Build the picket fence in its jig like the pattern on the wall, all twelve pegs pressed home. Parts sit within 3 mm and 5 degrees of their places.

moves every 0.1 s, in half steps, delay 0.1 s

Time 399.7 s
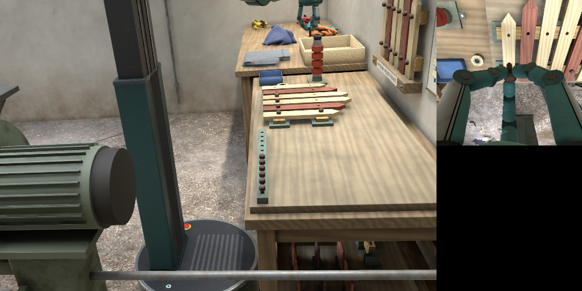C524 R593577716500600499442500419010t500489650i512507651m487508651e534531660

R500536500i463481466m538479464e502538499
R500540500i463481466m538479464e500542500
R500542500i463481466m538479464e500544500
R500544500i462481466m538479465e500544500
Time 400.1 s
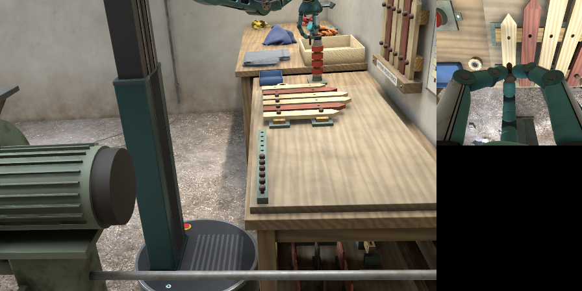C524 R593586716500600499442500419010t500489650i512507651m487508651e534539660

R500542500i462481466m538479465e500544500
R499544498i462481466m538479465e500544500
R499538498t499526483i462481466m538479464e502540499
R500538500i462481466m538479464e502538499
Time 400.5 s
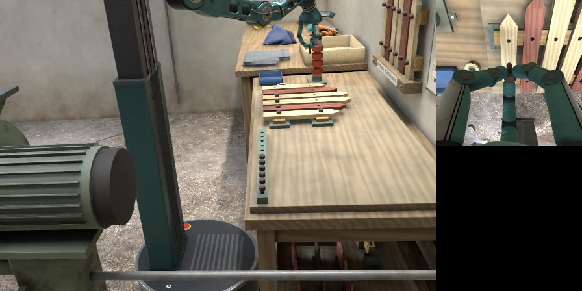C524 R593595716500600499442500419010t500489650i512507651m487508651e534549660

R500538500i462482466m538479464e502540499
R500540500i462482466m538479464e500542500
R500542500i462482466m538479464e500542500
R500542500i462482466m538479464e500540500
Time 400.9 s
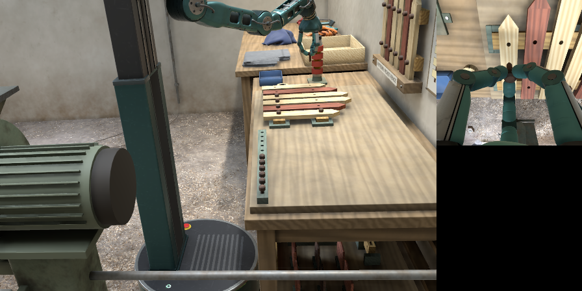C524 R593604716500600499442500419010t500489650i512507651m487508651e534558660

R500540500i462482466m538479464e500540500
R500538500t499526483i462482466m538479464e500540500
R500540500t499526483i462482466m538479464e500542500
R500542500t499526483i462482466m538479464e500544500
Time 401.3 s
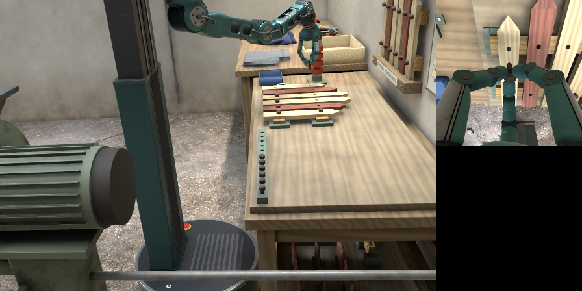C524 R594613716500600499442500419010t500489650i512507651m487508651e534566660

R500546500t499526483i462482466m538479464e500546500
R500542500t499526483i462482466m538479464e500544500
R500536500t499526483i462482466m538479464e502542499
R500526500t499526483i462482466m538479464e502534499
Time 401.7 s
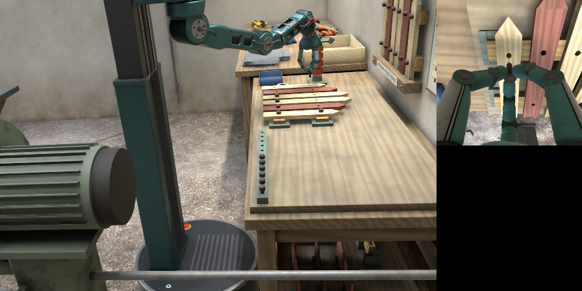C524 R594622716500600499442500419010t500489650i512507651m487508651e534576660

R499516498t499526483i462482466m538479464e502522499
R500506500t499526483i462482466m538479464
Rt499526483i462482466m538479464
Rt499526483i462482466m538479464
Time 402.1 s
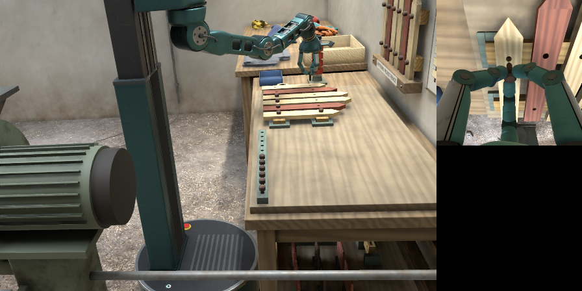C524 R594625716500600499442500419010t500489650i512507651m487508651e534581660

Ri462482466m538479464
Ri462482466m538479464
R500504500t499526483i462482465m538479463
R500516500t499526483i462482465m538479463
R500530500503500501500i462482466
R500534500t499526483i462482466m538479463
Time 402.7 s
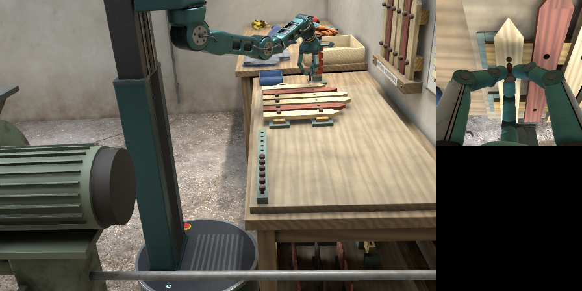C524 R594626716500600499442500419010t500489650i512507651m487508651e534581660

R501530497t499526484i462482466
R503520497t499526484i462482466
R506512498t499526483i462482466m538479463
R506506500t499526483i462482466m538479464
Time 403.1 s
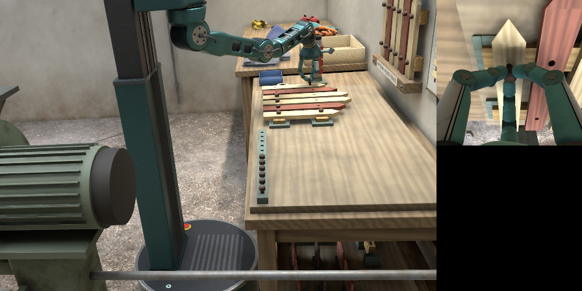C524 R594633716500600500442500419010t500488651i512507651m487508651e534583659

R504508500t499526483i462482466m538480464
R502512499t499526483i462482466m538480464
R502518499t499525484i462483467m538480465
R500514500t499525484i462483467m538480465
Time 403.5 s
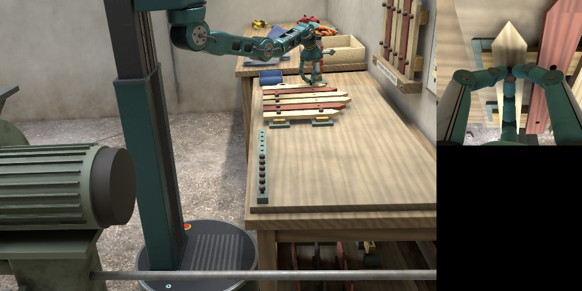C524 R595634716500600501442500419010t500488651i512507651m487508651e534582659

R497510499t499525484i462483467m538480465
Rt499525484i462483467m538480465
Rt499525484i462483467m538480465
Rt499521487i468485475m532483473
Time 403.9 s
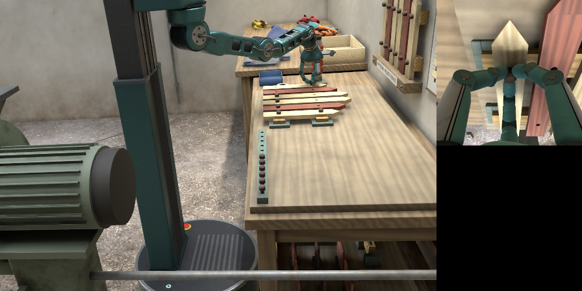C524 R595635716500600501442501419010t500488651i512507651m487508651e534582659

R497508499t500508496i486494493m514492492
R497506499t500499500i500500501m500500501
Rt500499500i501500500m499500500
R497504499t500499500i501501500m499501500
R497488497t500498499i501501499m499501499
R494468496t500495499i504502499m497502499
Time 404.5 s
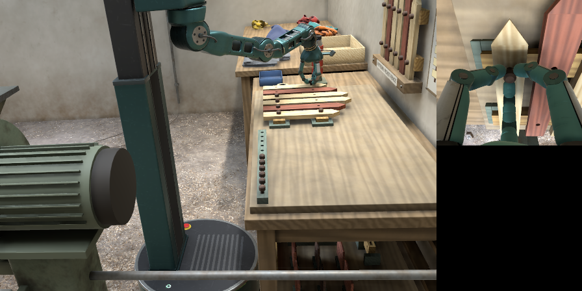C524 R595635715500600500442500419016t500485652i514508652m484509652e534583659

R488462485t500494500i505503500m496502500
R480472475m497502501
R483496478t500497501
R494516489
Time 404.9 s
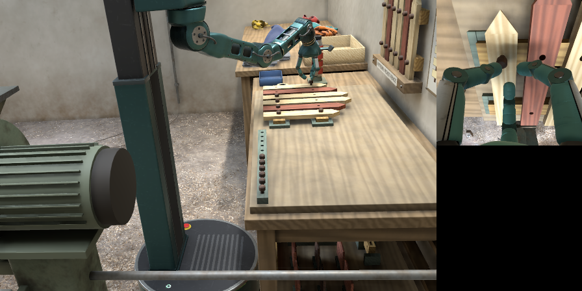C524 R592629712500600501442501419026t500479651i519511652m481511652e533588657

R499528498t500499501
R500534500
R497540499
R497542497t500497502
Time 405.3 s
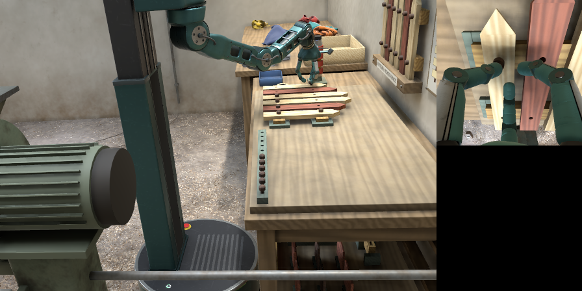C524 R592633712501600502442502419026t500480651i519511652m481511652e532591656

R497534499
hold
Rt500494503
Rt500493504
Rt500492504
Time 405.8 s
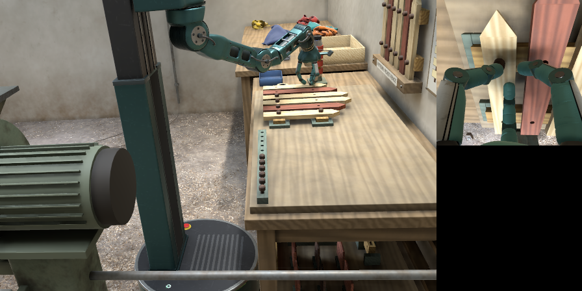C524 R592634712502600503442503419025t500482650i519511652m481511652e531592656

Rt500491504
Rt500490505
R497526497t500490505
R497506497t500489505
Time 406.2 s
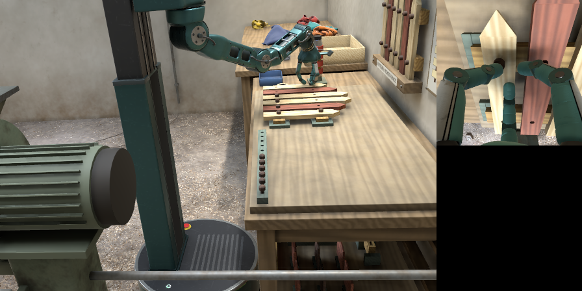C524 R592634712502600503442504419025t500481651i519511652m481511652e531592656

R497492497
R498492501t500492503
Rt500496501
R497496499t500505498
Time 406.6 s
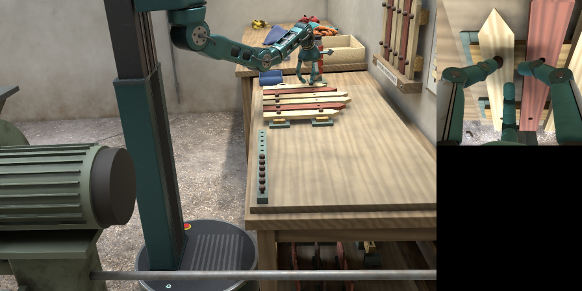C524 R592633711500600501442501419032t500471655i519511652m481511652e532592656

R499496498t500507497
hold
hold
hold
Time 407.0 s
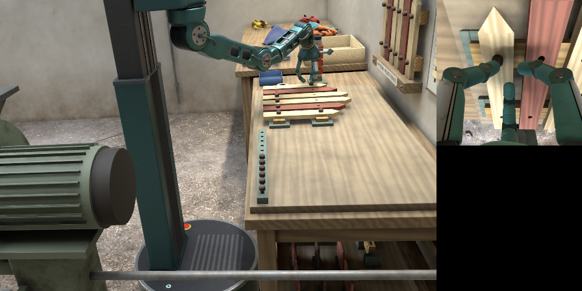C524 R591632711500600501442500419028t500477653i519511652m481511652e532591656

R501500502
hold
hold
hold
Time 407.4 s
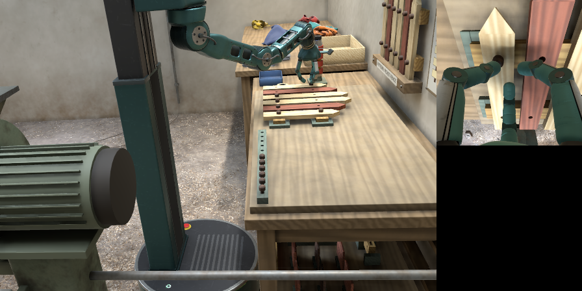C524 R591632711500600500442500419028t500477653i519511652m481511652e532590656

R500496500
R499484498e500486500
R499468498e500468500
R500458500e500454500
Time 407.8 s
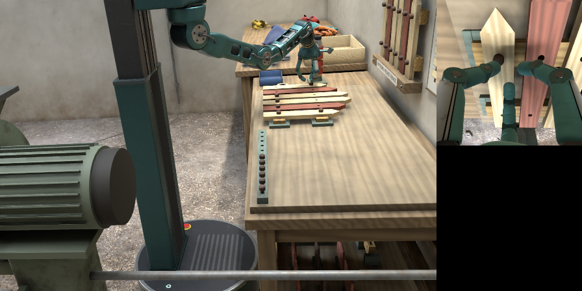C524 R592630712500600501442500419028t500477653i519511652m481511652e532589656

R500450500e501450502
R500440500e503448501
R500444500e503452501
R500454500e500456500
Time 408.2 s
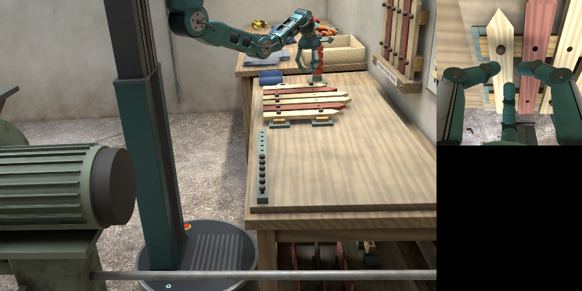C524 R592618712500600501442500419028t500477653i519511652m481511652e532579656

R499460498e500458500
R499460498e500458500
R500458500e500456500
R500458500e500456500
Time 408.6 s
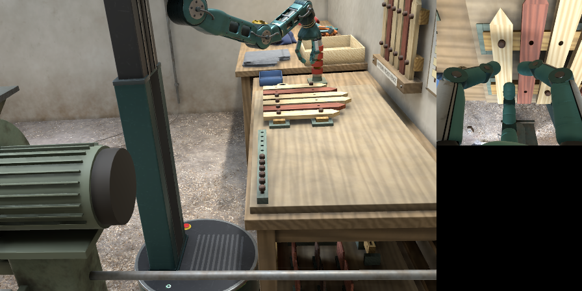C524 R591609711500600500442500419028t500477653i519511652m481511652e532570656

R500466500e500458500
R500480500e499470498
hold
R500498500
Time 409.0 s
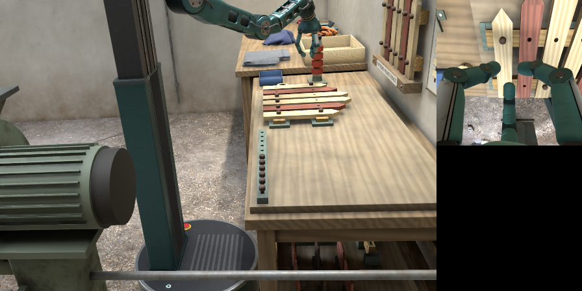C524 R591603711500600500442500419028t500477653i519511652m481511652e532561656

hold
hold
hold
R490502472500504500500
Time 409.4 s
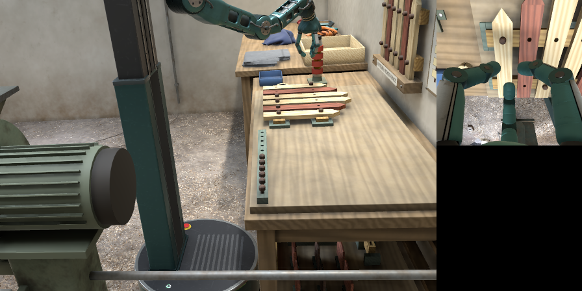C524 R592603712500600500442500419028t500477653i519511652m481511652e532561656

R478508440500508500500
R466516408498510501500
R459516389498514501500
R455518378498516501500
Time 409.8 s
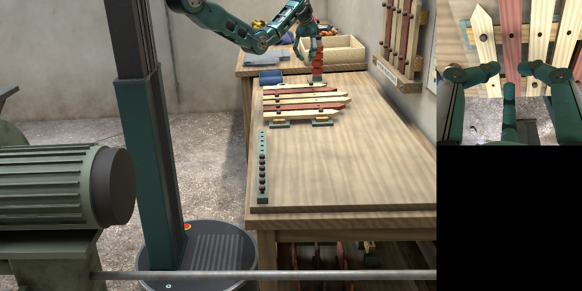C524 R586605697500600500437500422028t500477653i519511652m481511652e528573650

R453518374498516501500
R453520374498516501500
R453520374498516501500
R451520373499518503500
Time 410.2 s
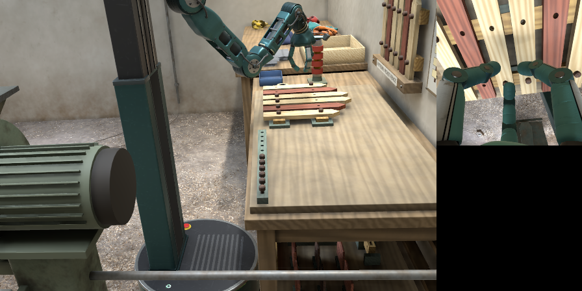C524 R577609671501600500428501431028t500477653i519511652m481511652e519590635

R449518374499520503500
R448518376499522503500
R448518376499522503500
R446518377499522503500
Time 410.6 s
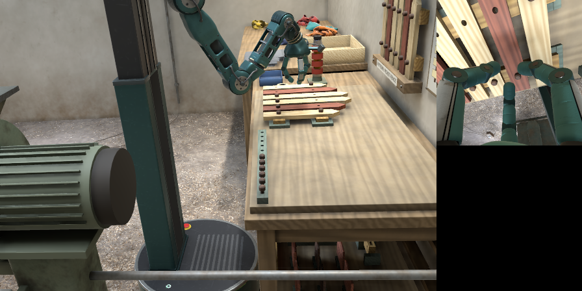C524 R566612644501600501418501442028t500477653i519511652m481511652e509601620

R445518375498524501500
R446518377498526501500
R446518377499526503500
R446520377499524503500
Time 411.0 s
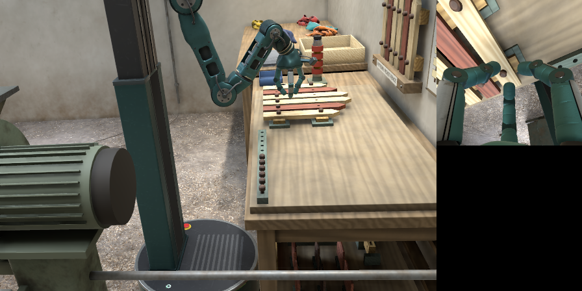C524 R555616618501600501409501458028t500477653i519511652m481511652e495607609

R446520377498524501500
R446518377498524501500
R446518377498524501500
R446518377498524501500
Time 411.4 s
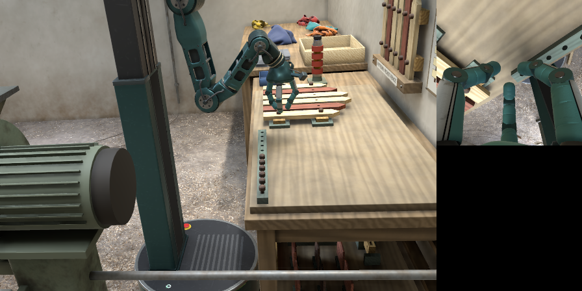C524 R543620591500600501403501475028t500477653i519511652m481511652e483609603

R446520377498526501500
R448522378496526501500
R447526379499524503500
R448530383499522503500
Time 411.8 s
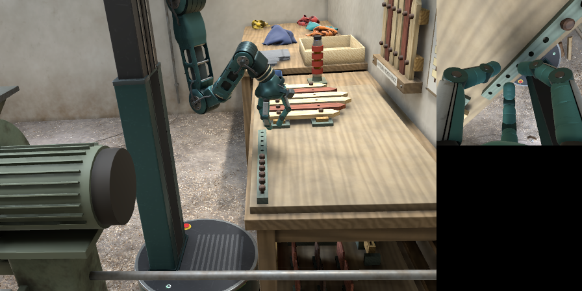C524 R532624565500600500400500493028t500477653i519511652m481511652e479609601

R453534391498522501500
R465534417498518501500
R477528444498512501500
R487516471
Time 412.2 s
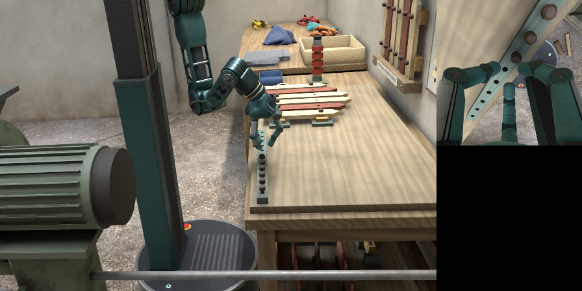C524 R523631545500600501400500507028t500477653i519511652m481511652e479609595

hold
hold
hold
R503518501
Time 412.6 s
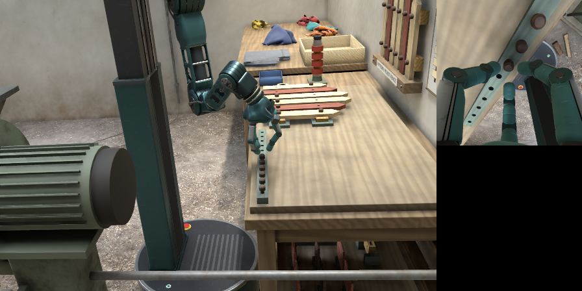C524 R522633543500600500400500509028t500477653i519511652m481511652e478609595

R503536501498502501500
R503534501
R503520501t500503500i499499501m502499501
R500508500t500509500i494496501m507496501
